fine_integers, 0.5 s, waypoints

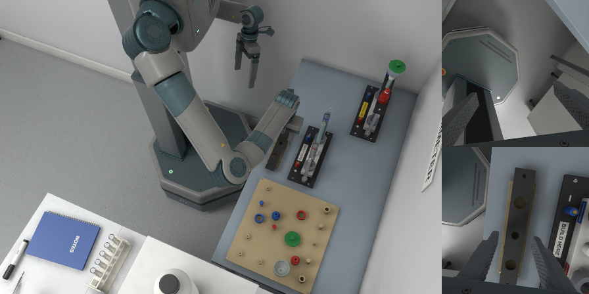R 443 -88 819, 0 0 -100, 100 1 0, 56. L 200 117 837, 3 -39 -92, 71 -64 29, 128. Base. Camera 635 -850 2309, -24 38 -89, 91 41 -6
44280,-8799,81940,-22124,-22271,23,5649,19961,11671,83703,25450,10640,-1730,12800,0,0,0

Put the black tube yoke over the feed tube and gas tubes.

44243,-8812,78377,-22142,-22257,-20,5649,19961,11668,83695,25449,10639,-1733,12800,1,-5,3
